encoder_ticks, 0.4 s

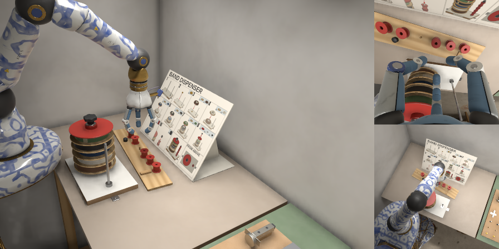R joints 47 28 39 107 -22 53 113, 475 -121 142, -2 0 -100, -34 -94 1, 44, tips 0 -31 147, 26 15 147, -26 15 147. Torso joints 583. Base. Camera 64 -1044 676, 49 74 -46, 84 -54 4
2578,2372,2488,3266,1795,2655,3331,44,0,-31,147,26,15,147,-26,15,147,583,0,0,2048

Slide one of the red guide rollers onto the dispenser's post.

2536,2487,2458,3236,1702,2588,3315,45,0,-31,147,26,16,147,-26,15,147,582,0,0,2048
